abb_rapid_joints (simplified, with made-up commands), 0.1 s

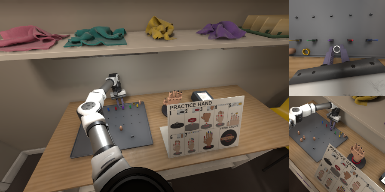R joints -33 85 97 49 79 100 151, 836 80 20, -34 -8 -94, -22 98 0, 21. Torso joints 631. Base. Camera 252 -13 629, 73 -12 -67, -16 -99 0
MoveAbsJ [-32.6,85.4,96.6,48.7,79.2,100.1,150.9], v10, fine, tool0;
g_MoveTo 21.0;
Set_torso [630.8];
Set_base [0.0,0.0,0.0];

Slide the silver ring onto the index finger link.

MoveAbsJ [-32.5,85.2,96.7,48.5,79.2,100.0,150.9], v20, fine, tool0;
g_MoveTo 0.4;
Set_base [-0.1,0.0,0.0];
